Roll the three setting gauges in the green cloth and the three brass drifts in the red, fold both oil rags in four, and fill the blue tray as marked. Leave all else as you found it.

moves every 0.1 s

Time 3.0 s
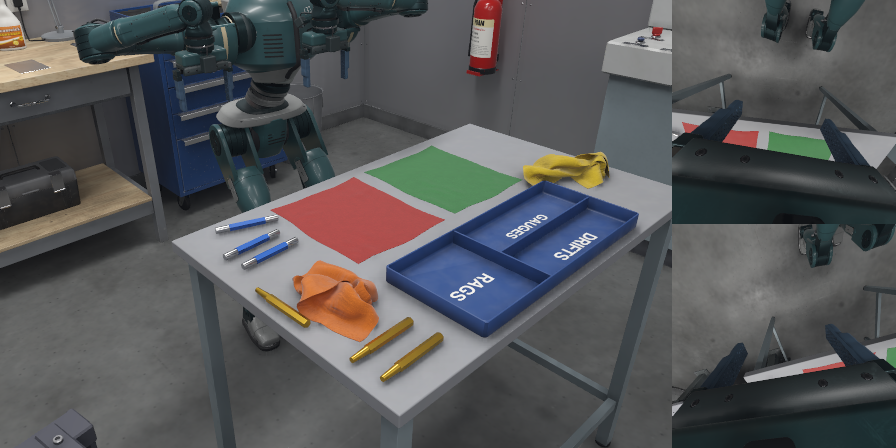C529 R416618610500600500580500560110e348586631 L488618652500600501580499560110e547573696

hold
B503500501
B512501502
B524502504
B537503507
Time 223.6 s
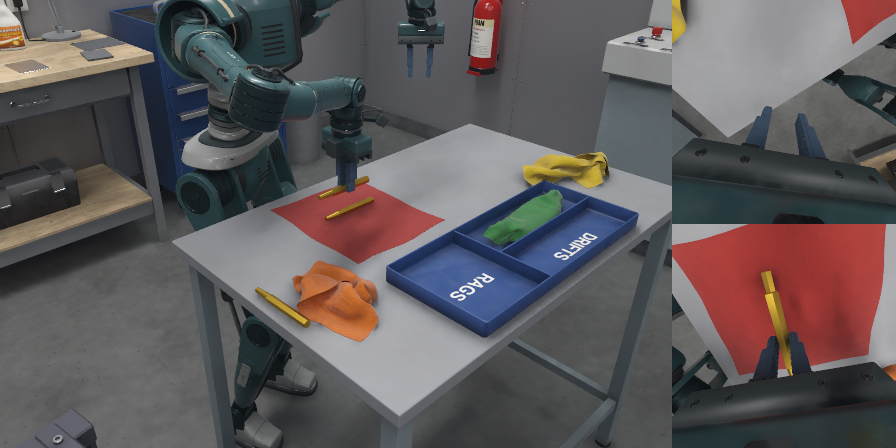C529 R501649555500600500566500425016e465577490 L547611639500600500400500509034e531560712

R495516533
R496516525e519511514
R498515514
R500514507
R500514502
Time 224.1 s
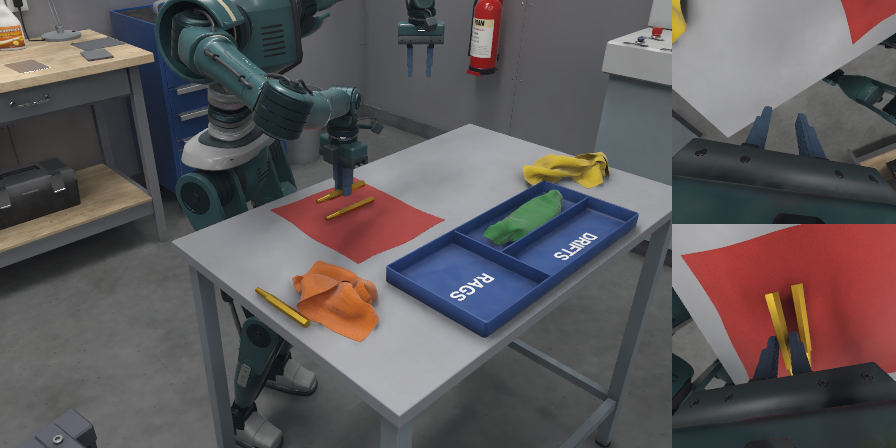C529 R499657565500600500566500425016e474583497 L547611639500600500400500509034e531560712

R499513501
R500510501
R501508501
R500506500
R500503500
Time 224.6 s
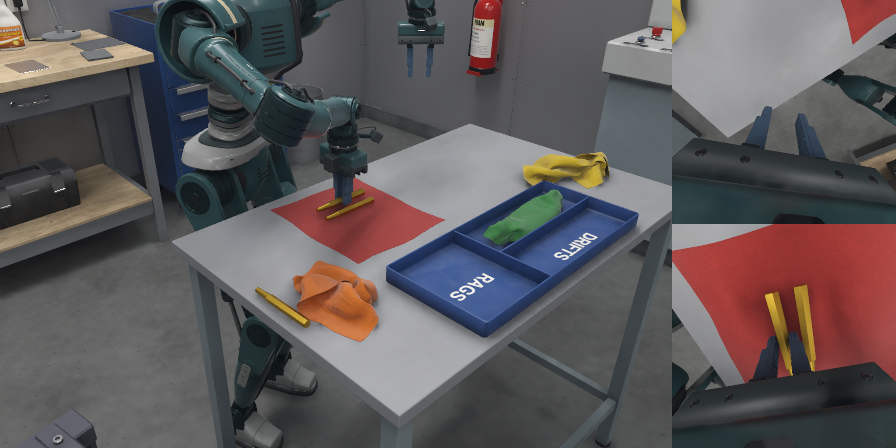C529 R499662565500600500566500425016e474586498 L547611639500600500400500509034e531560712

R500501500
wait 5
R500500500
R500501500
R500502500501501500500
R500503500
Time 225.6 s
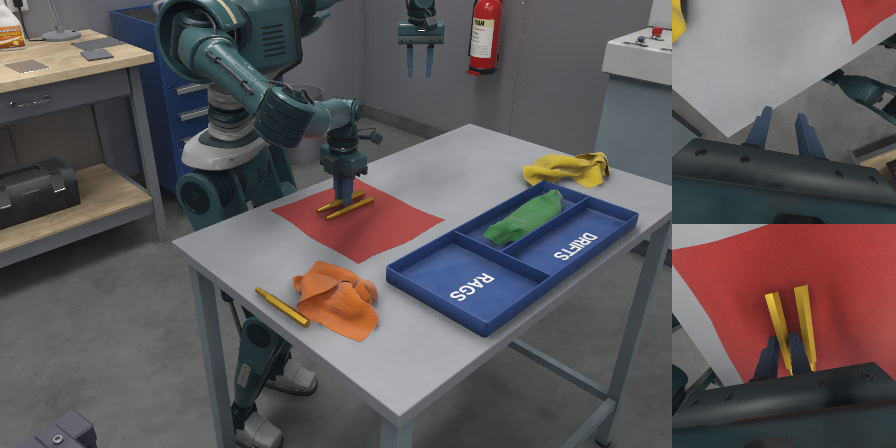C529 R499663565500600500566500425016e474587498 L547611639500600500400500509034e531560712

R500502499
R499502500
R500501500
hold
hold
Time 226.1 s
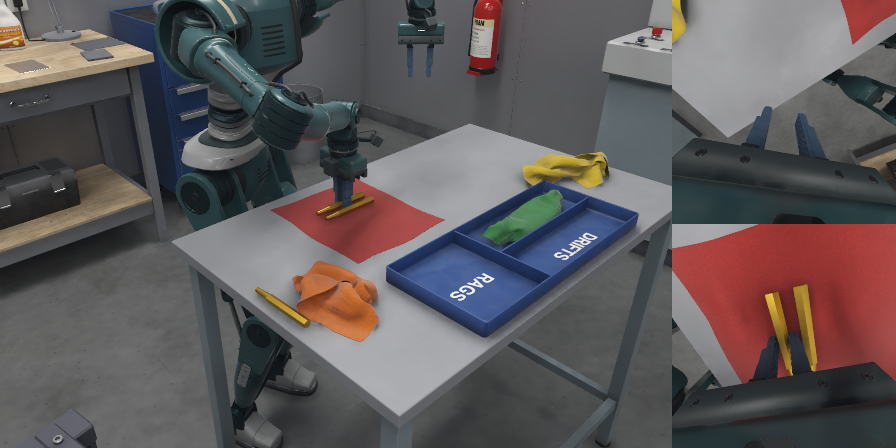C529 R499664565500600501566501425016e474588498 L547611639500600500400500509034e531560712

hold
R500500500500500500510
R500500500500500500505
hold
hold
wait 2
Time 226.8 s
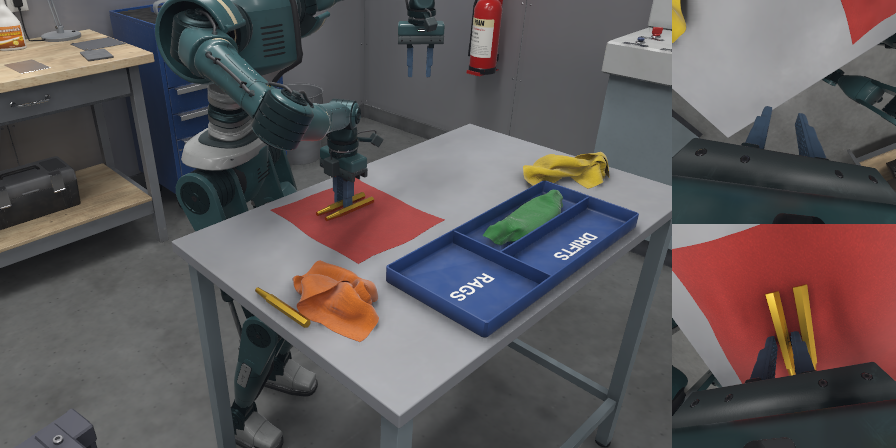C529 R499664565500600501566501425021e474588498 L547611639500600500400500509034e531560712

R500497500
R500493500
R500487500
R499481499500501500500
R498474494499504500500
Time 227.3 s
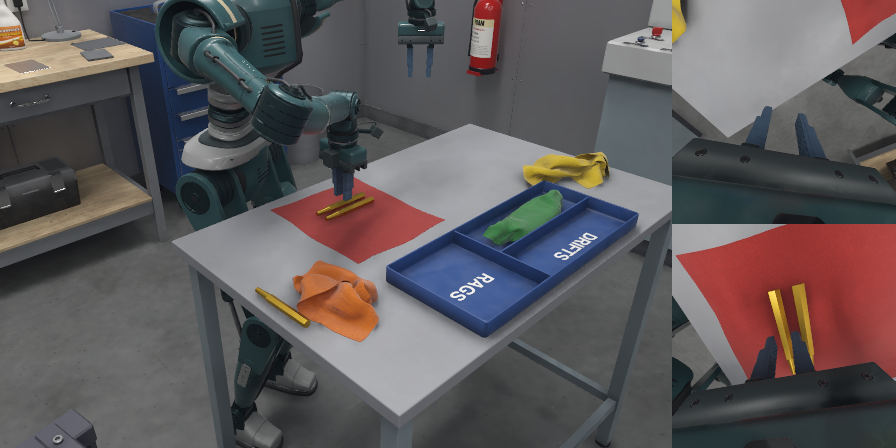C529 R499658564500600501565500424021e473585497 L547611639500600500400500509034e531560712

R496470487499509500503
R493469477499512500500
R490472468500514500503e468478478
R489481464500515500500
R489490463499515501500
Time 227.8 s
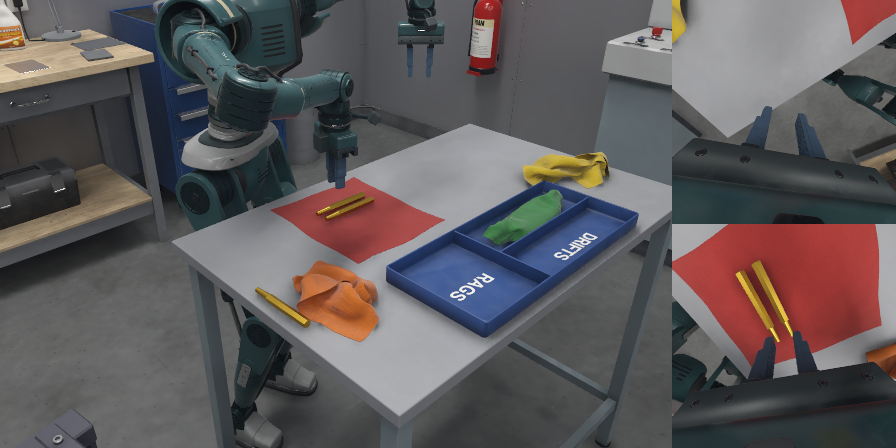C529 R495645550501600500545500411025e461576488 L547611639500600500400500509034e531560712

R488496464499516501500
R488498463500517500500
R486499462500517500500
R486499461500517500500
R486499460499517500500
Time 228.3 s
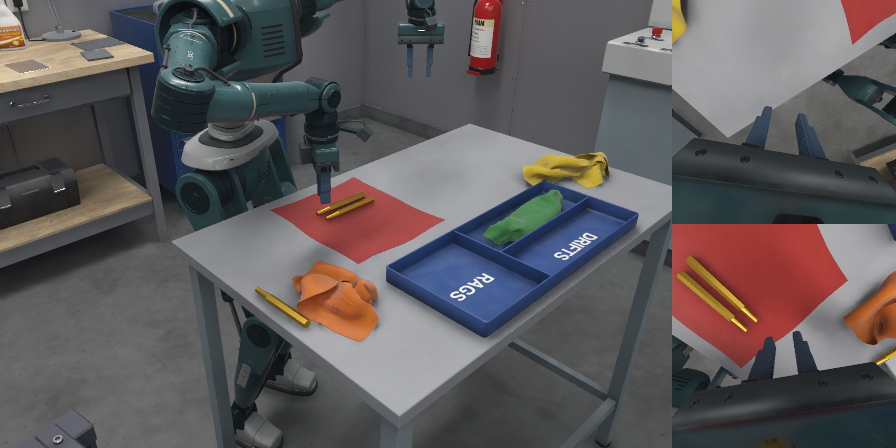C529 R488643530500600500516500401025e438573481 L547611639500600500400500509034e531560712

R486499459499517501503
R485500458500517501500
R485500458500517500500
R485500457500517500500
R486499457499517500500
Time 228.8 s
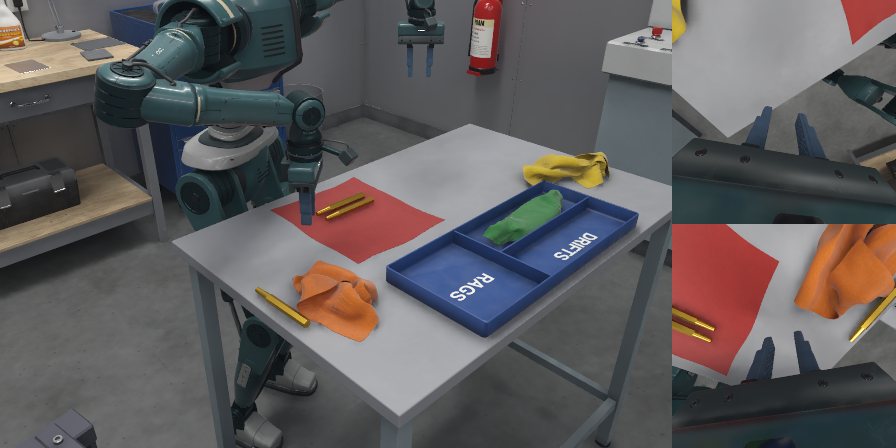C529 R480643508500600500486500401028e415571481 L547611639500600500400500509034e531560712

R487499458499517500500
R488500459500517500500
R489500460500517500500
R490500460499517500500
R490500462499517500500
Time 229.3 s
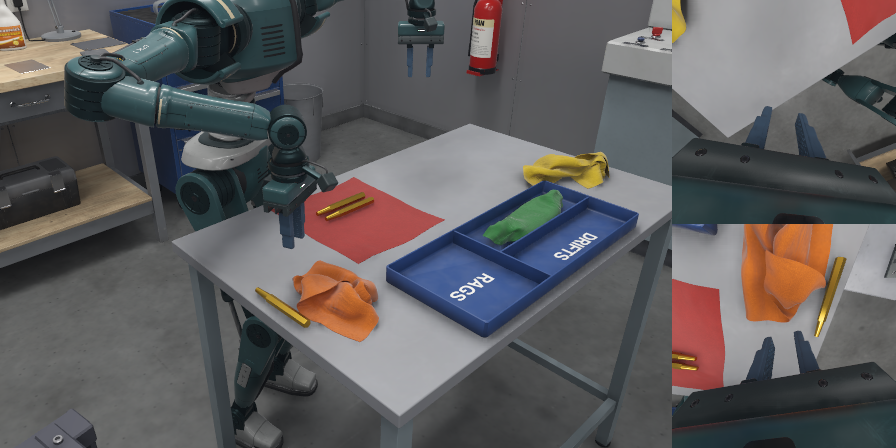C529 R474643487500600500456500410028e403569484 L547611639500600500400500509034e531560712

R491502462500517501500
R493509461500517501500
R495516461500516500500
R497521468499516500500
R498522476499514500500
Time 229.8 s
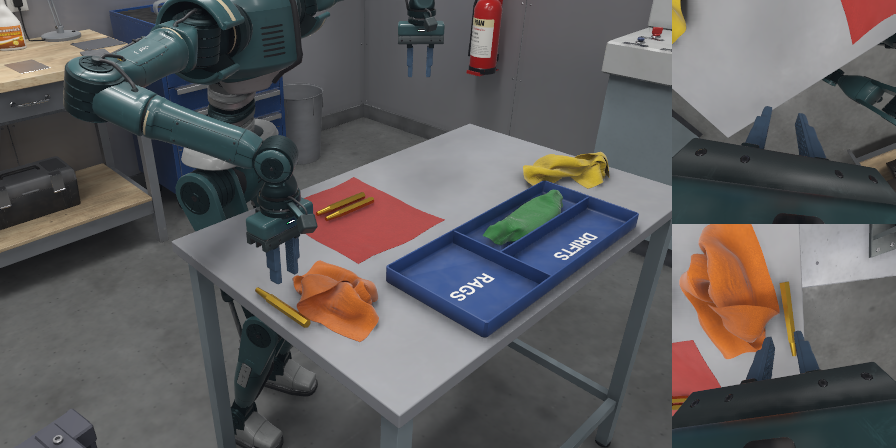C529 R472650469499600500432499427028e403569484 L547611639500600500400500509034e531560712

R499520486500509500500
R499517493
R500513498
R500510499
R500507500
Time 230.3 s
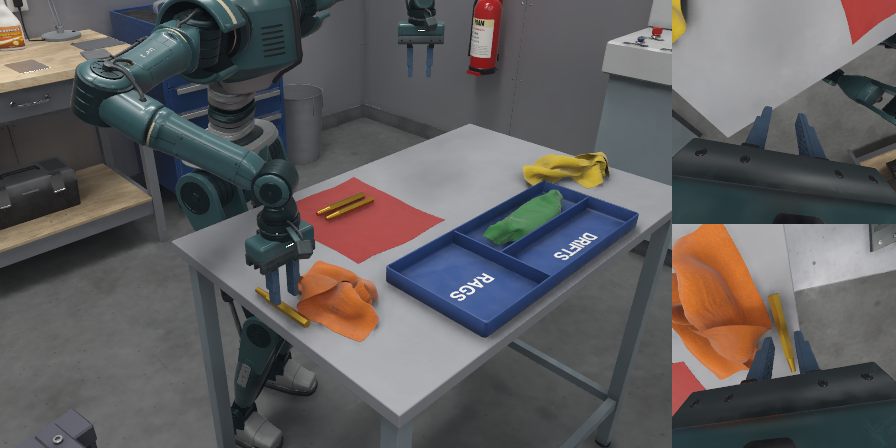C529 R471657466499600500428500431028e406571483 L547611639500600500400500509034e531560712

R500504500
R500502500
hold
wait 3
R500501501
R499502502
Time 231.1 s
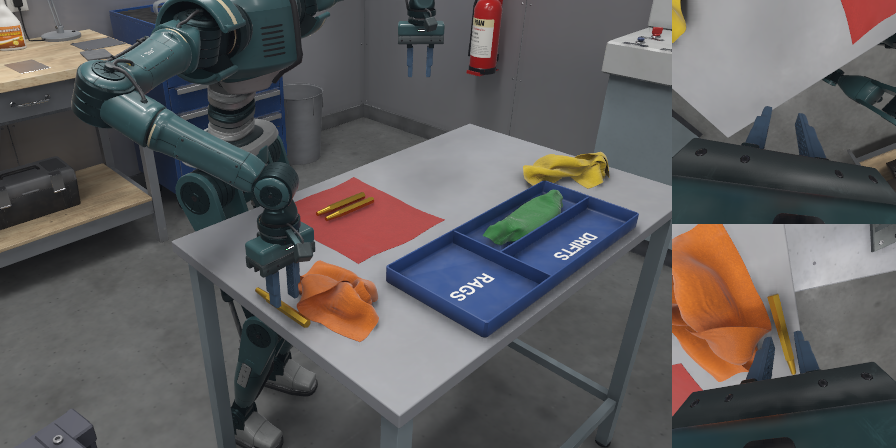C529 R471658466499600500428500431028e407571483 L547611639500600500400500509034e531560712

R499504503
R498505502
R499506502
R500506501
R500506501
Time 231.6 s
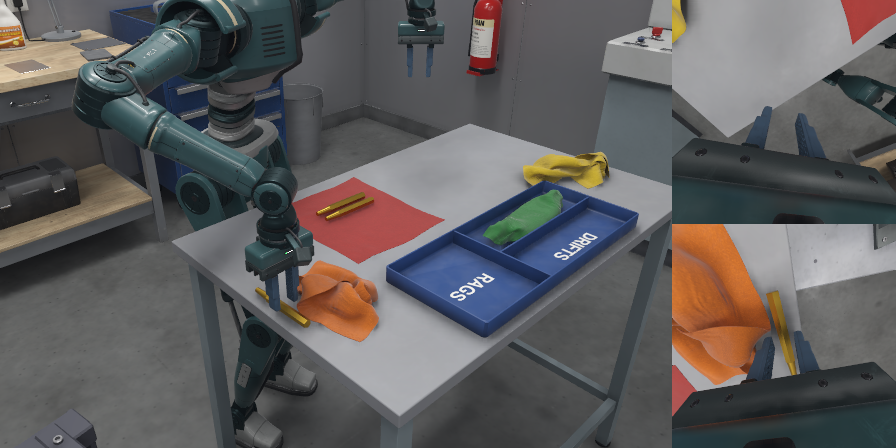C529 R471661467499600500428500430028e407571483 L547611639500600500400500509034e531560712

R500506500
R500506500
R500506500
R500505500
R500504500
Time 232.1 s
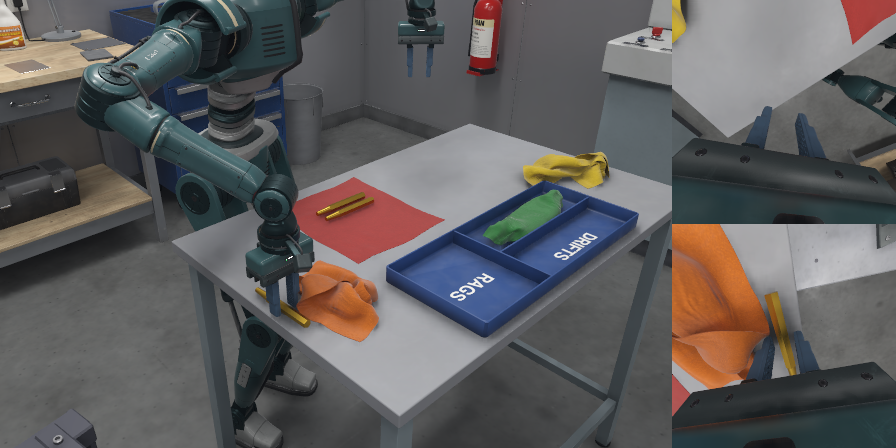C529 R471664467499600500428500431028e408572482 L547611639500600500400500509034e531560712

R500503500
hold
hold
hold
R500500500500500499472
hold
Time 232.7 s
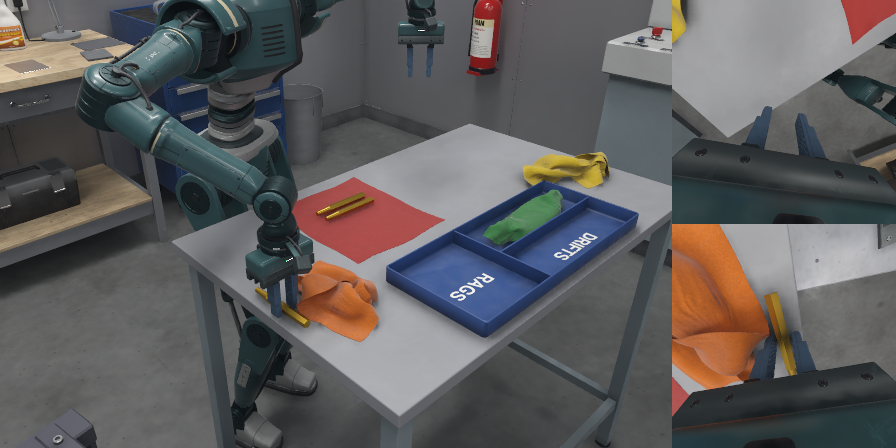C529 R471664467500600500428500430019e409572482 L547611639500600500400500509034e531560712

hold
hold
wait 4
R500497500
R500493500
R500485500
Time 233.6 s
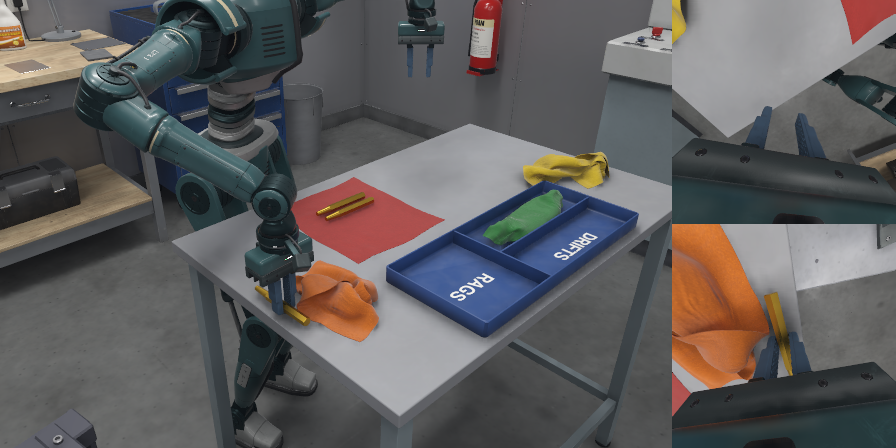C529 R471663467500600500428500430016e408572482 L547611639500600500400500509034e531560712

R500479500
R500472501499498500500
R498469505500496500500
R494465514500494500500
R490464524500491501500
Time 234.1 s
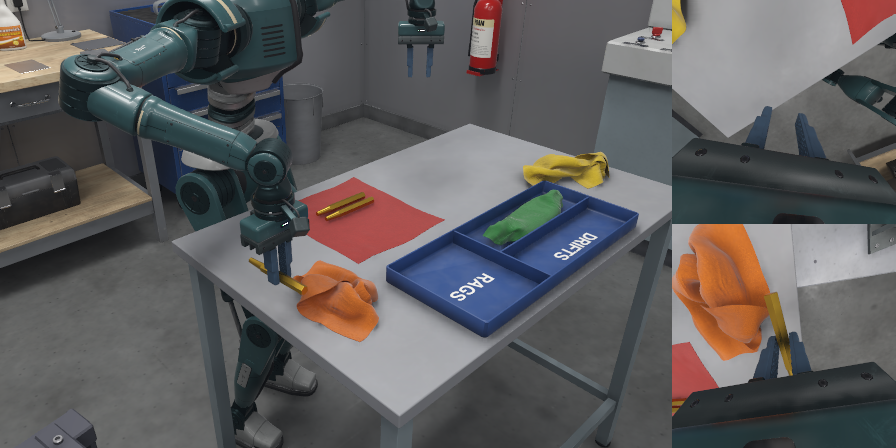C529 R469647471500600499433500426016e401569484 L547611638500600500400500509034e531560712

R490470530500489501500
R491481532500488500500
R494491532500486500500
R498497531501484500500
R502500531501483500500
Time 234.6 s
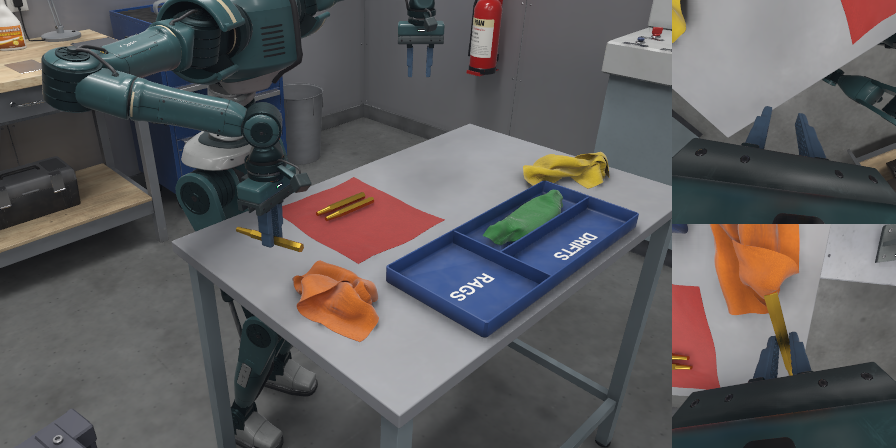C529 R466640487500600499453499412016e394566487 L547611639500600500400500509034e531560712

R504501532500483500500
R506500534500483500500
R508500535501483500500
R510501535501482500500
R511501536500482500500
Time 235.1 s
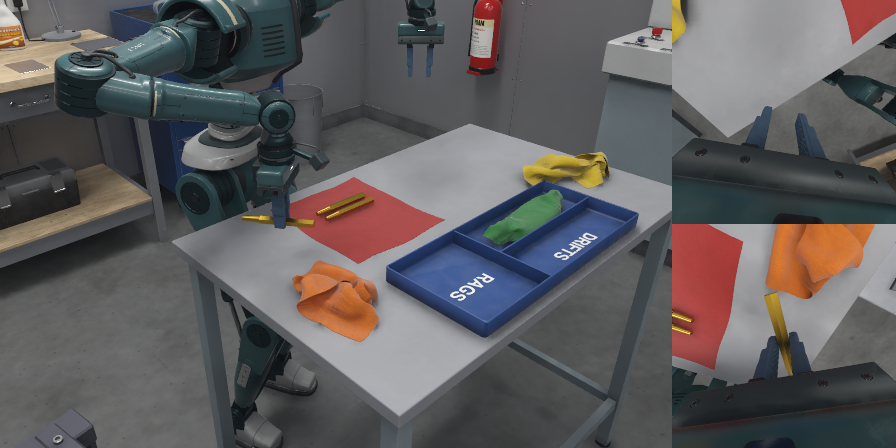C529 R470641505500600500483500401016e399568485 L547611639500600500400500509034e531560712

R513501537500483500500
R514501538500483500500
R515501538501483500500e536508490
R515501538501483500500
R516501537500483500500
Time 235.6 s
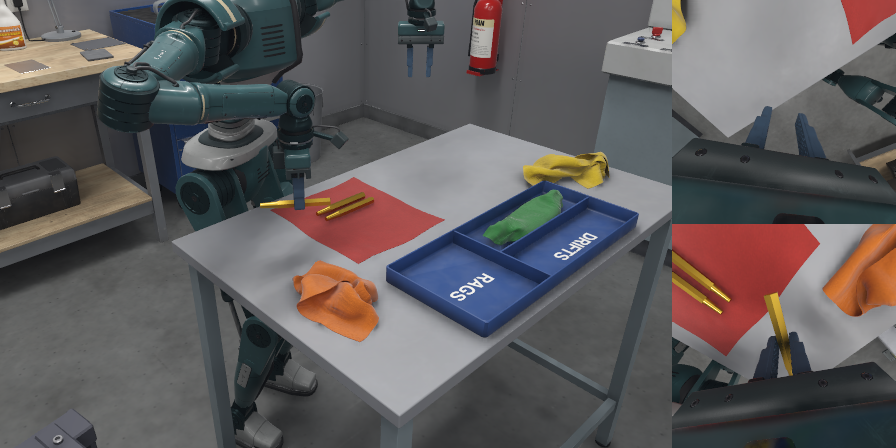C529 R477642524500600500514500401016e417572481 L547611639500600500400500509034e531560712

R515502538500483500500
R516502538501483499500
R515502537501483499500
R514503537500483500500e550509506
R514503536500483500500
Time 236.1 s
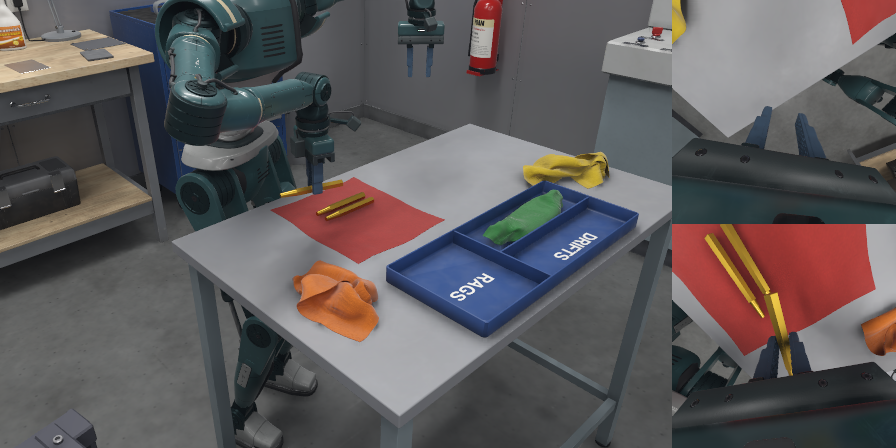C529 R485644544500600499544499410016e441578482 L547611639500600500400500509034e531560712

R514504536500484500500
R512505536500487500500
R512510538500490500500
R513515540501492500500
R512519537501493500500
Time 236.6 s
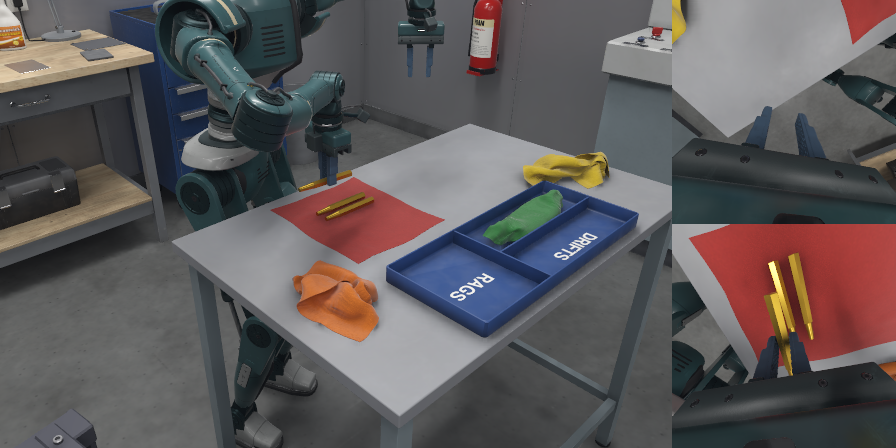C529 R492649564500600500561500421016e466586492 L547611639500600500400500509034e531560712

R510521530501494499500
R506520519500495499500e518510516
R503518509e509507509
R501515503500499500500
R500513501
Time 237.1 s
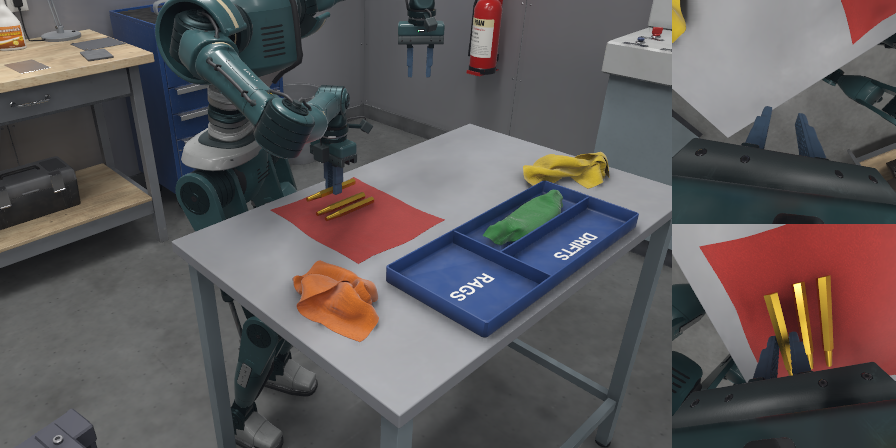C529 R494659571500600500566500425016e474592500 L547611639500600500400500509034e531560712

R500510501
R501508500
R500506500
R500503500
hold
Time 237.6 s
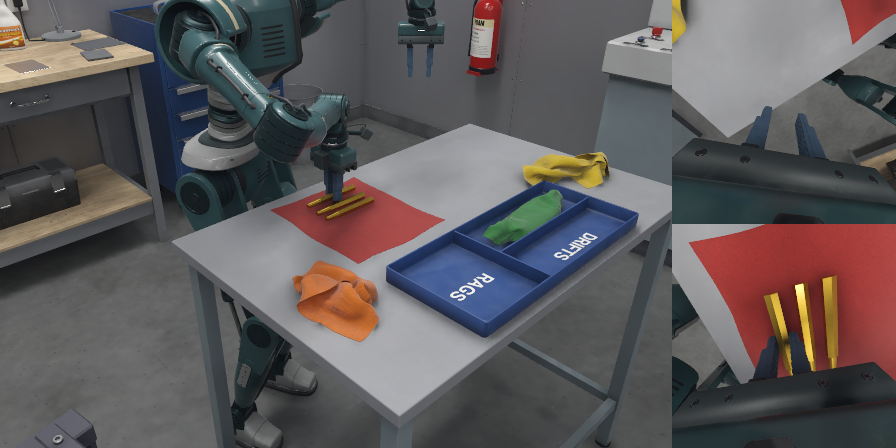C529 R494663571500600500566500425016e473594501 L547611639500600500400500509034e531560712

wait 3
R500500500
R500501500
R500502500
R500502500
R500502500
hold
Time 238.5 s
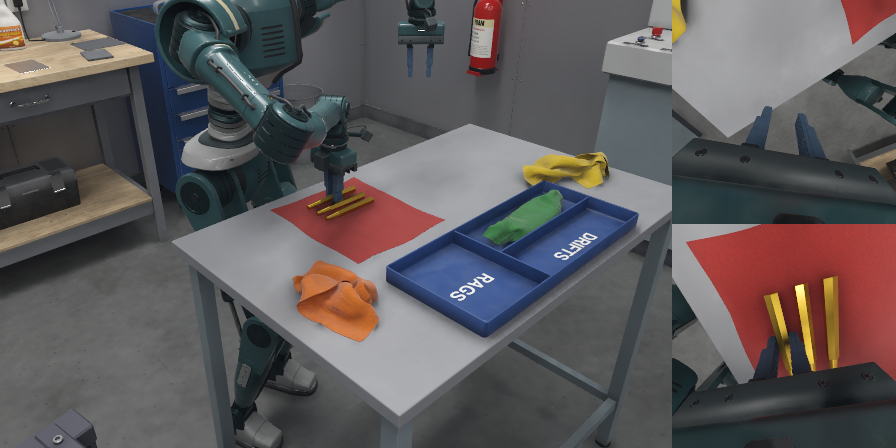C529 R494664571500600500566499425016e473595501 L547611639500600500400500509034e531560712

R500501500
R500501500
hold
hold
hold
R500500500501500500510
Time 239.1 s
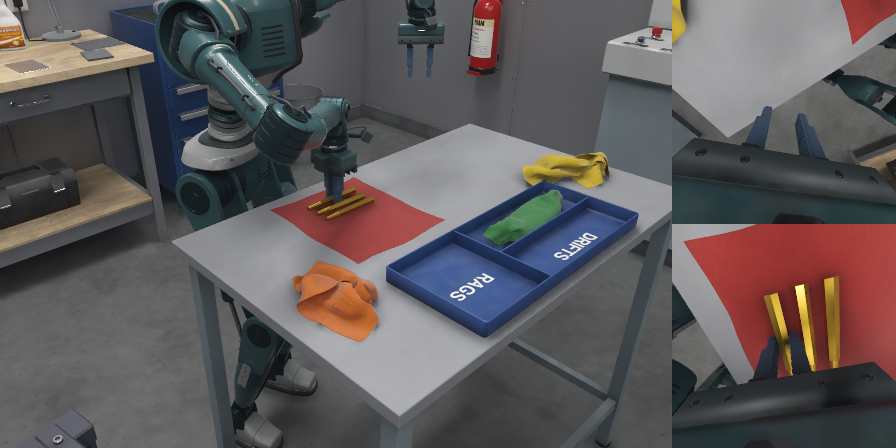C529 R494664571500600500566499425016e473595501 L547611639500600500400500509034e531560712

R500500500501500500505
hold
hold
hold
hold
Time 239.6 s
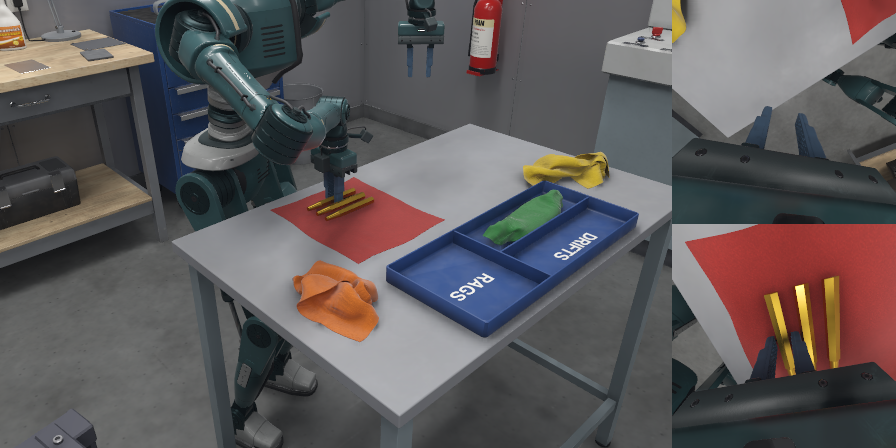C529 R494664571500600500566500425021e473595501 L547611639500600500400500509034e531560712

hold
R500498500
R500495500
R500490500
R500486500499500500503
R500481500499502500500
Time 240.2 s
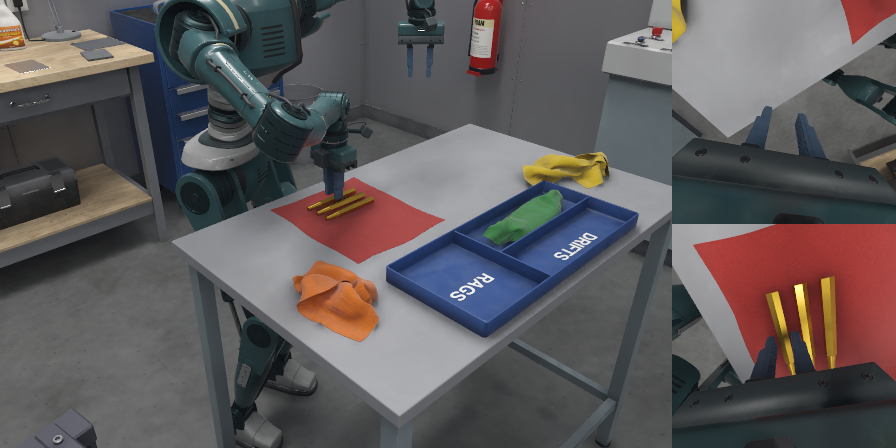C529 R494661571500600500566500425022e473594500 L547611639500600500400500509034e531560712

R499478500500504501507
R500478499500507501500
R500479499500509500503
R500482500499509500500
R500486500499507500500
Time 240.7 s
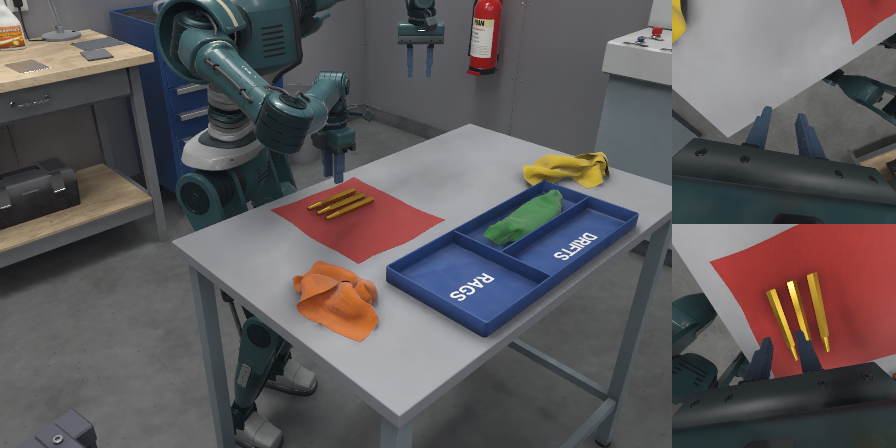C529 R494650571500600500556500417032e474589499 L547611639500600500400500509034e531560712

R500491500500505500500
R500495500500503501500
R500497500
R500499500500501500500
R500500500
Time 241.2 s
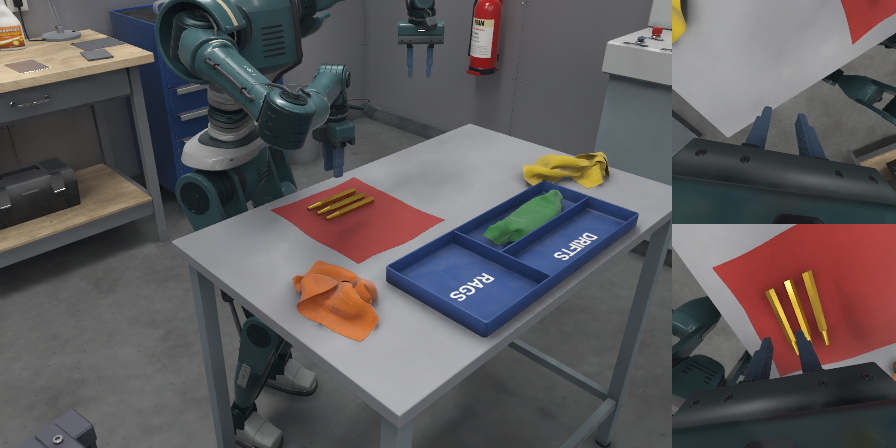C529 R494647571500600499551500414032e475588499 L547611639500600500400500509034e531560712

hold
B500500499
B499502492
B498505478
B498508461
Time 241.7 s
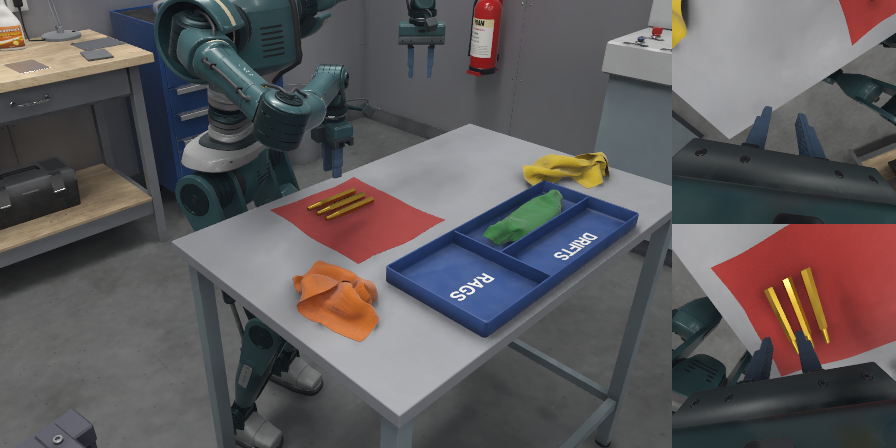C529 R493647570500600500549500413032e472588499 L547611637500600500401500511034e534560710

B497511446
B496513435
B496514429
B496515427
B496515428
